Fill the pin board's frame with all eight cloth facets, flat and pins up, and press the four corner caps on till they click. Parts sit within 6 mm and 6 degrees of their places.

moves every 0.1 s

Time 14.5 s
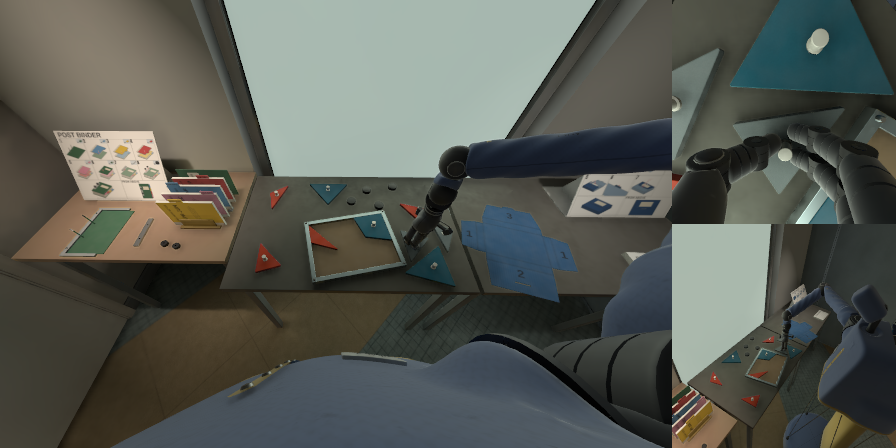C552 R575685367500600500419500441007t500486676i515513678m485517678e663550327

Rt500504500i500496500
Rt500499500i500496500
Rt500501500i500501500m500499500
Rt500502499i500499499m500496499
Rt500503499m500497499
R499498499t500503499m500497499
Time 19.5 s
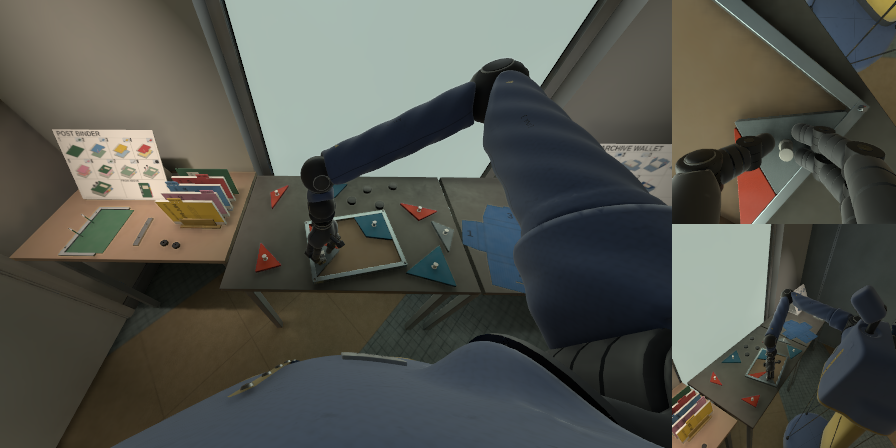C552 R486682351499600500429499430020t500478676i515518678m485524678e583554377

R499497499t500494500
R499490499
R498481499t500502500
R492474499t500504500
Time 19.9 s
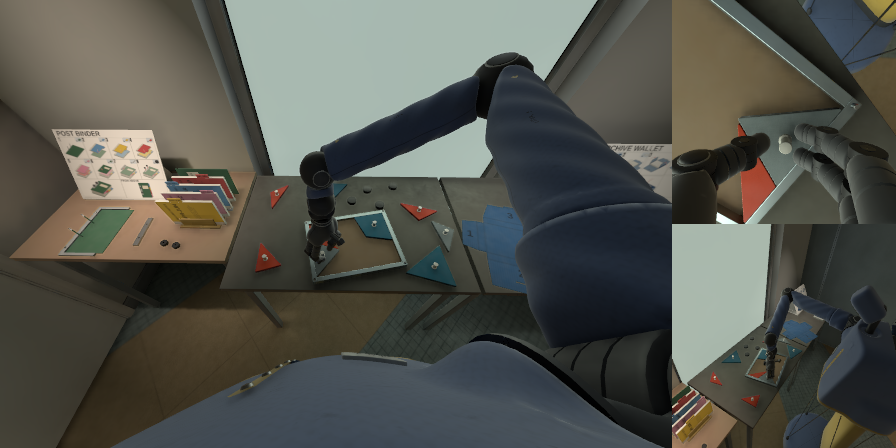C553 R486677351498600500429499430025t500474676i515521678m485522678e583552377

R482473499500501500500e485481502
R463480497500503499500e465488506
R447489497500504499500e448497507
R436496496500505499500e439503507
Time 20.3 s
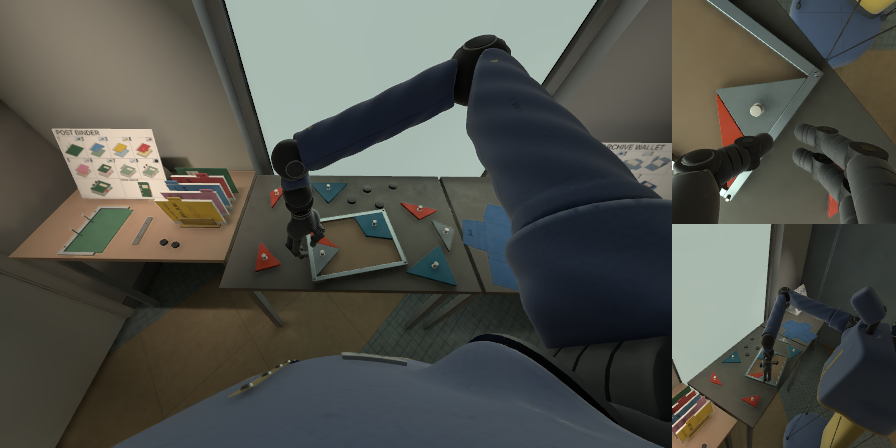C552 R469669351499600500426499433022t500477676i515521678m485521678e569545379

R433498496500506500500e436504503
R433499495500506500500
R436501495501506500500e439507497
R445503496501504500500e442491494
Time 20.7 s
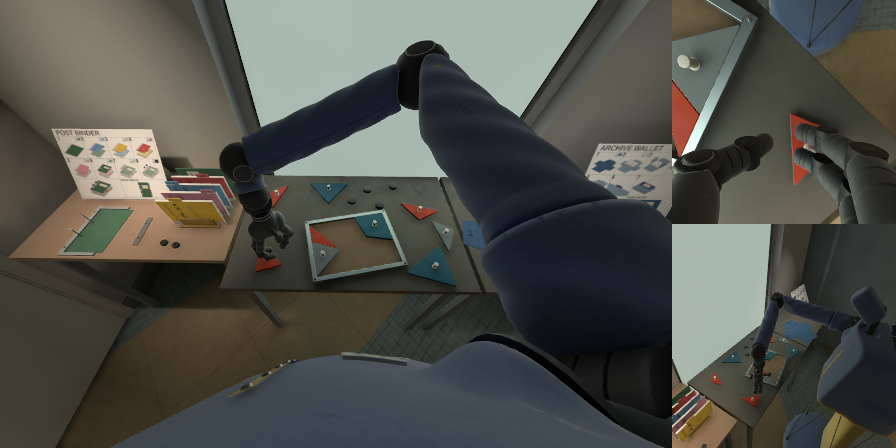C553 R442670349500600499420500440022t500477676i515521678m485521678e542547379

R458510497e453491493
R474512498501501501500e474498496
R488512498e489508498
R497505500e500507500
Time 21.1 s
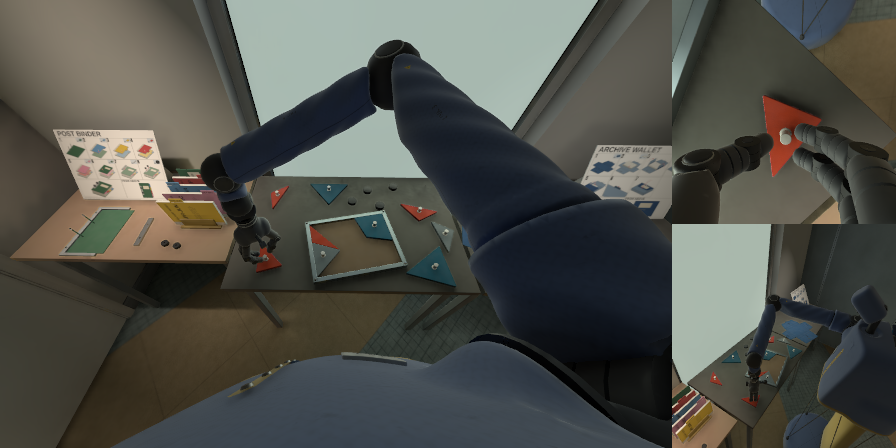C552 R432676349500600500419500441022t500477676i515521678m485521678e527546377

R500502499e503504501
Re504503501
hold
hold
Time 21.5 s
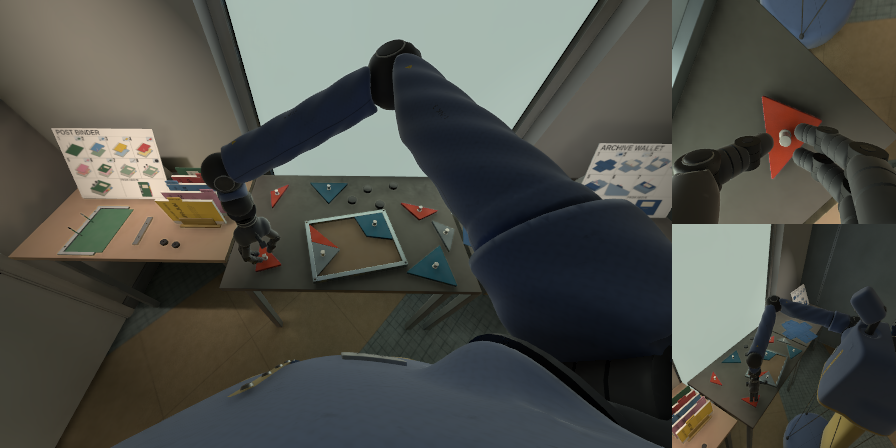C552 R432675348500600500419500441022t500477676i515521678m485521678e528547377

R499502499
R500509497
R500515497
R499517499
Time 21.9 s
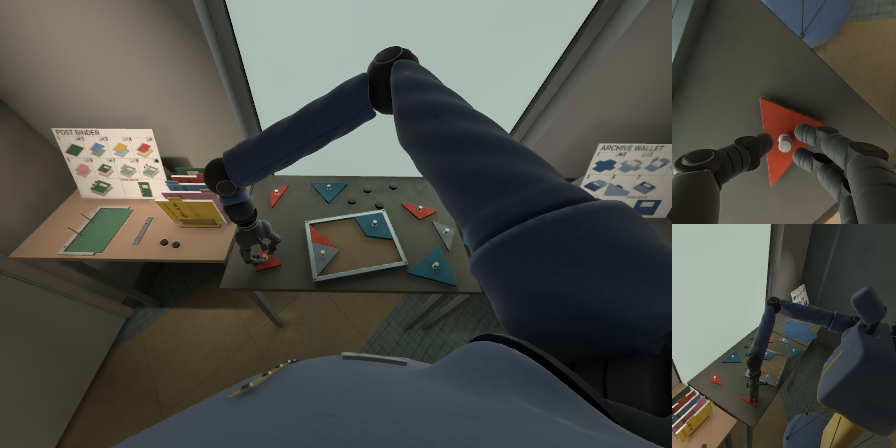C552 R432679348500600500419500441022t500477676i515521678m485521678e527549377

R499515499
R500510499t500503501i500496500m500495500
R500504499500500500500t500504501i500495500
Rt500504500m500494500
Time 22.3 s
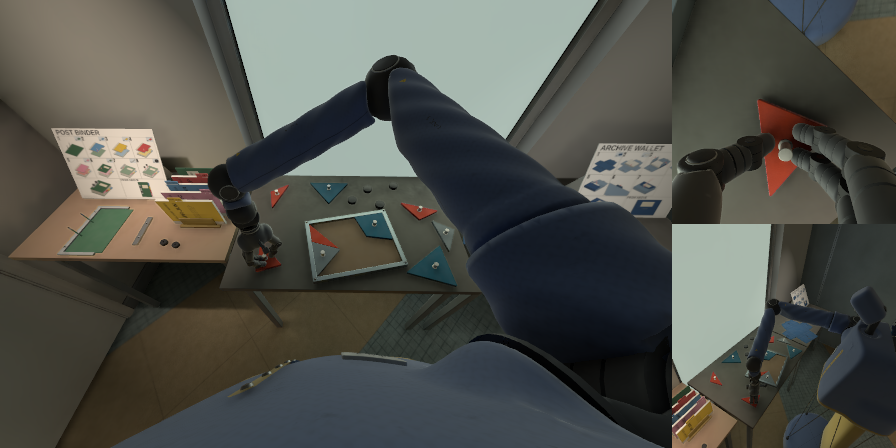C552 R432683348500600500419500441018t500478677i515519678m485519678e527553377

Rt500506500i500495500m500494500
Rt500506500i500495500m500499500
R499500499t500505500i500495500
Rt500506500i500495500
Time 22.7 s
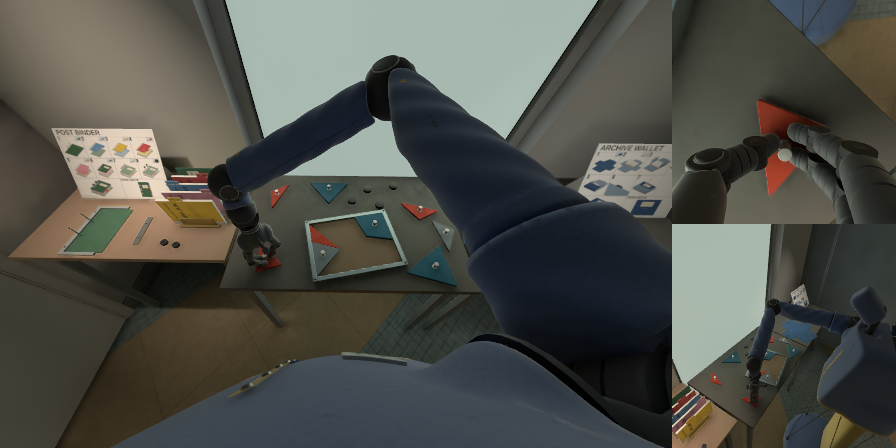C552 R432683348500600500419500441007t500485677i515513678m485517679e527553377

Rt500506500i500495500
Ri500495500
Rt500501499i500499500m500497499
R499499499t500502498i500499499m500495498
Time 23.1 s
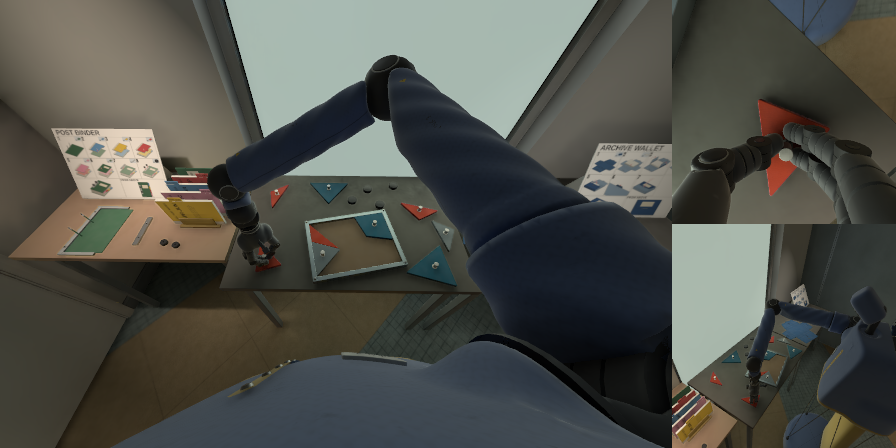C552 R432683348500600500419500441003t500488677i515508678m485517679e527553377

R499492499e501494501
R499483499t500504499i500498499m500494499
R499474499m500495499
R502470498500499500500i500499500
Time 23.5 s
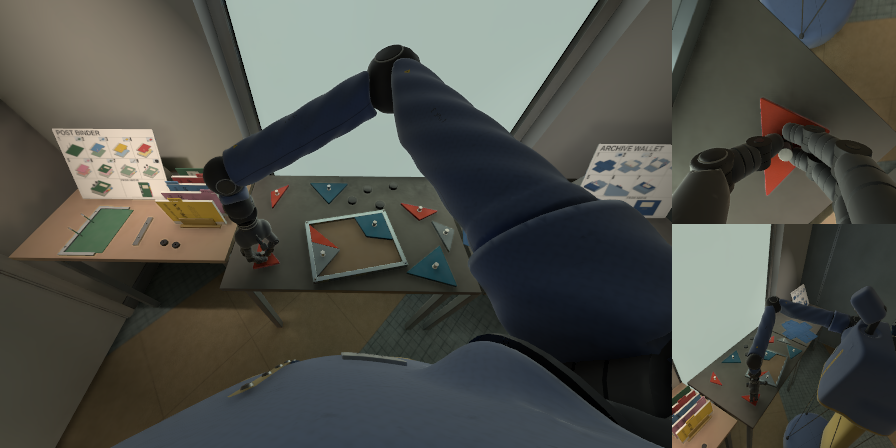C552 R433676348499600500419500441001t500488677i515507677m485516679e527549377

R512470498500494500500
R525475498500487499500e523476503
R540484497499474499500e535477504
R550492497499462500500e543479503
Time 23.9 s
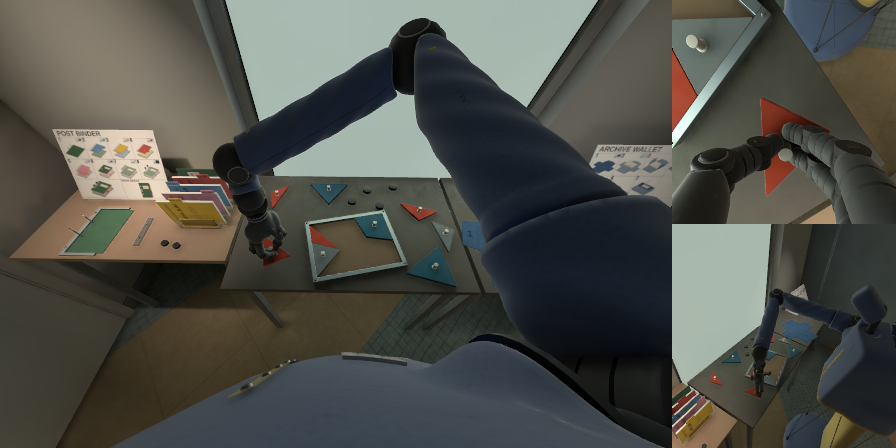C552 R445668347500600500439500421001t500488677i515507677m485516679e537539378

R553498496500456500500e544481502
R550498496500454500500
R546498496500453499500
R546500496500453499500
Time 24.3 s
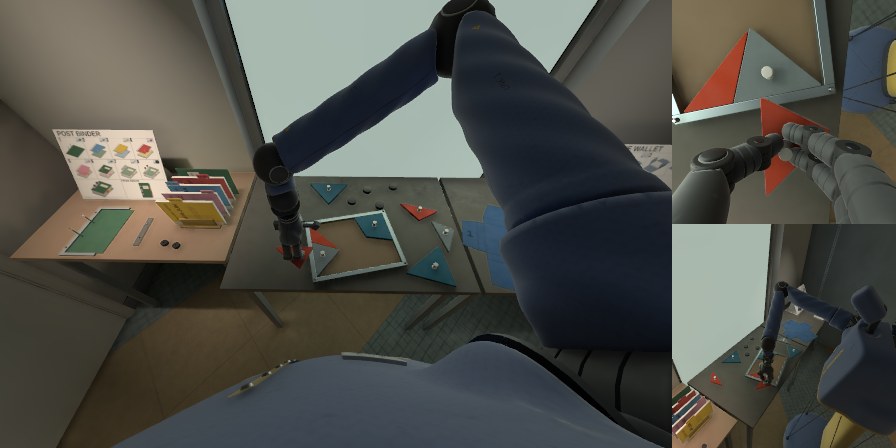C552 R466668346499600500502500400001t500488677i515507677m485516679e554531378

R547499496500454499500e542486497
R549499496500455500500e543485494
R551501496500457500500
R552504496500461499500
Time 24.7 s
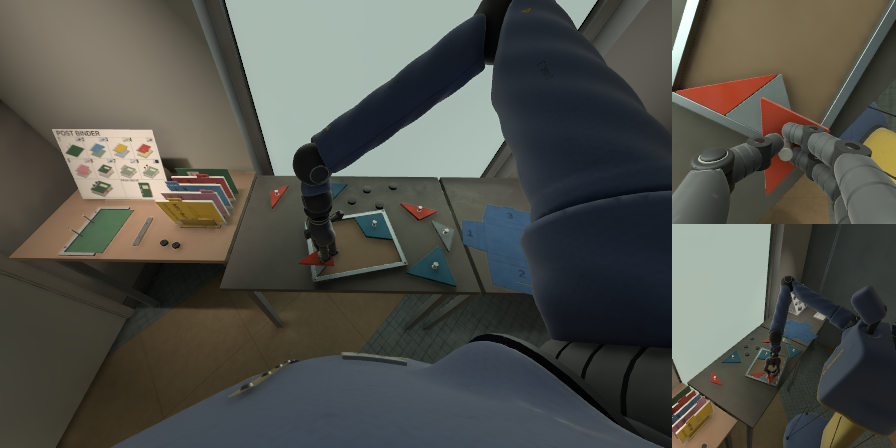C552 R488668345499600500562501422001t500488677i515507677m485516679e572525376

R543510496500475499500
R530517497500489499500
R515518498e513513500
R504513499e503509501
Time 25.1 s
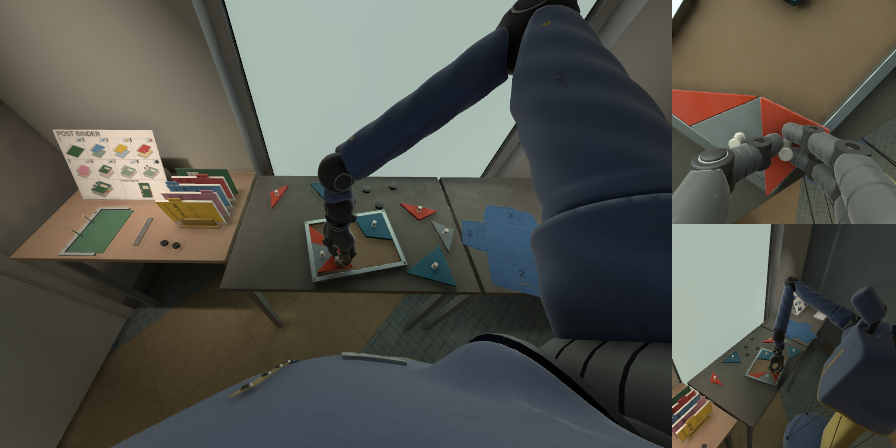C552 R499675344500600500574500433001t500488677i515507677m485516679e584529375

R499506499
hold
hold
R499501500500499500500
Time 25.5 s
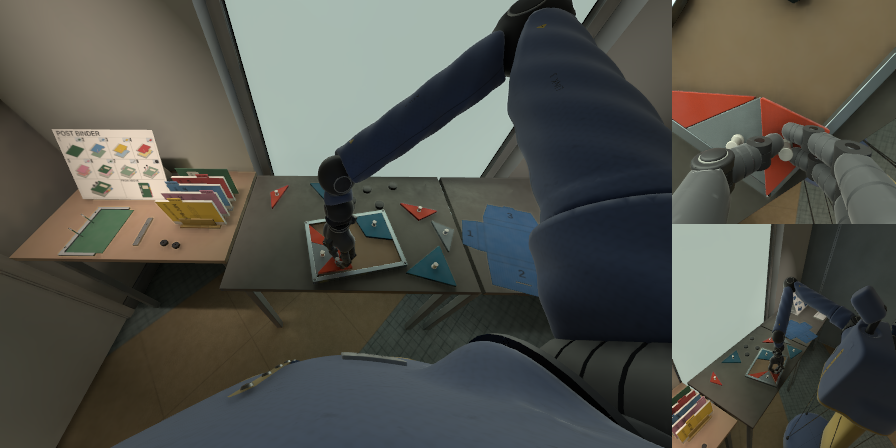C552 R499676344500600500574500433001t500488677i515507677m485516679e583530375

R499504500500498500500
R499505500
R499506499
R499506499
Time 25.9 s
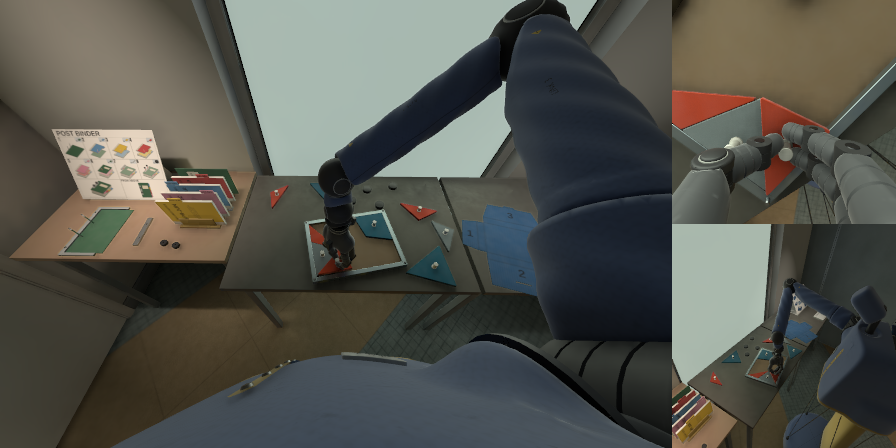C552 R499679345500600500575500434001t500488677i515507677m485516679e583532375

R499506499
R498505498
R497505496
R496503496
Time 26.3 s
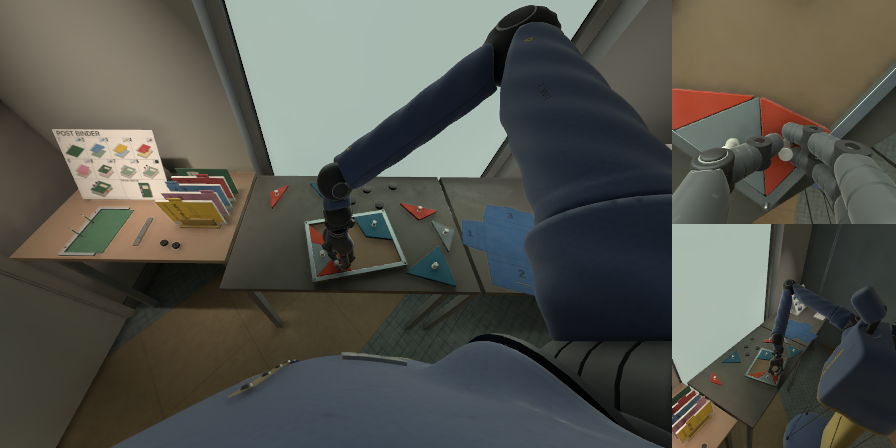C552 R498681344500600500575500434001t500488677i515507677m485516679e582535376

R496502497t500503499m500496499
R497501498t500501500m500499500
R499501498t500499500i500501500m500501500
Rt500498500i500503500m500502500
R499500498t500496500i500504500m500504500
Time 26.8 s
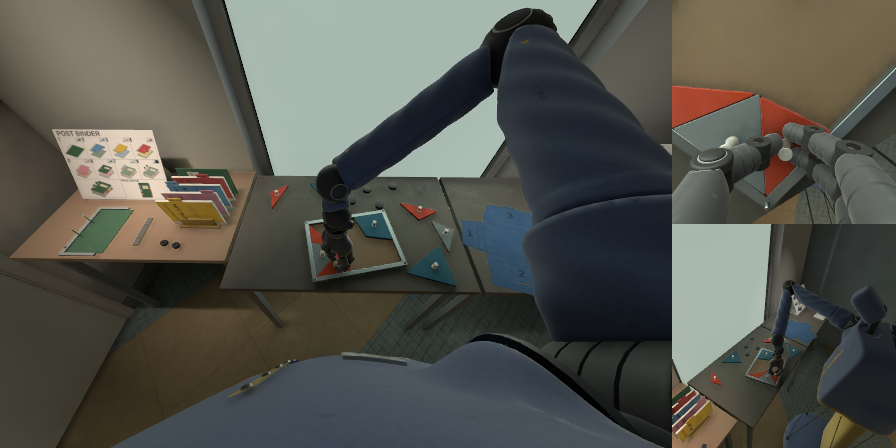C552 R497682344500600500575500434003t500487677i515508677m485517678e581535376

Rt500495500i500505500m500505500
Rt500488500i500511501m500511500
Rt500488500i500511501m500511500
Rt500489500
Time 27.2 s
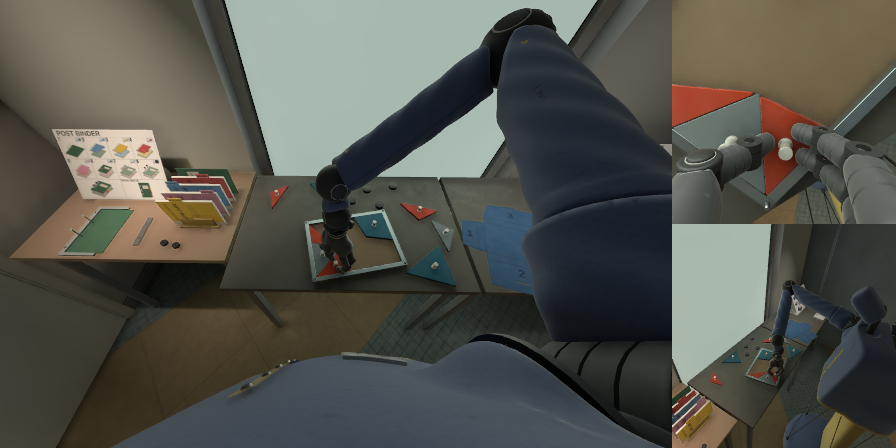C552 R497682343500600500575500434020t500478676i515517678m485525678e581536376

R500498499t500493500m500506500
R500491499t500498500m500499500
R500482499t500501500m500496500
R505475499500501500500t500504500e515480495
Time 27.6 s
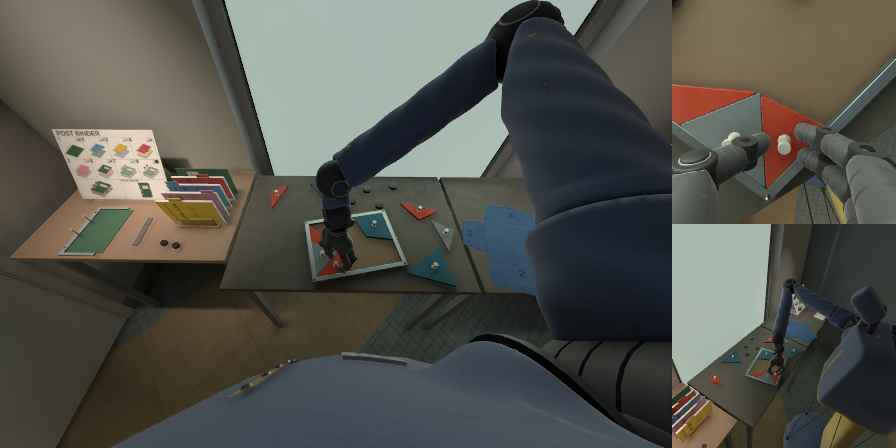C553 R498677343500600500575500434027t500474676i515521678m485526678e582533376

R513473499500502500500m500495500e523478492
R529479499500506500500t500501500i500499500m500499500e539483488
R544488498500511500500t500502499i500498499m500498499e555491483
R557494498499516500500t500501500i500499500m500499500e568497476
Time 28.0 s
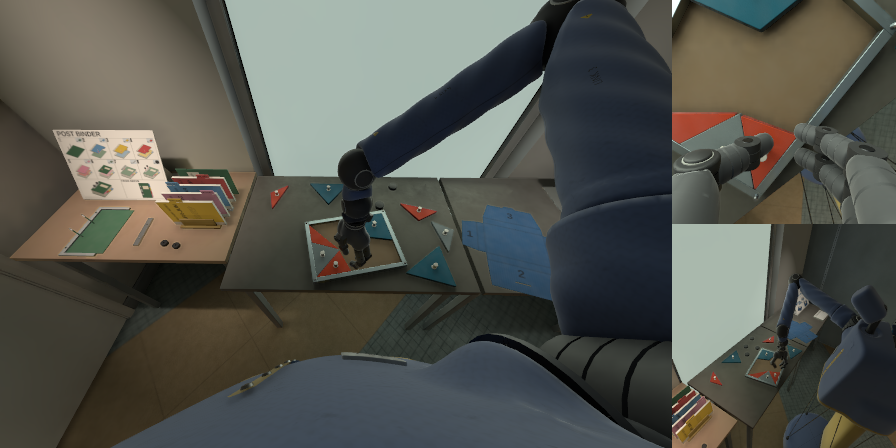C552 R513670343499600500567501425022t500477676i515520678m485523678e597526371

R563498497499519500500t500503499i500498499m500498499e573501470
R564499497500521499500t500502500m500498500e574503466
R563499497500522499500t500499501i500502501e574504460
R562499498500523499500i500502501m500500501e571503455
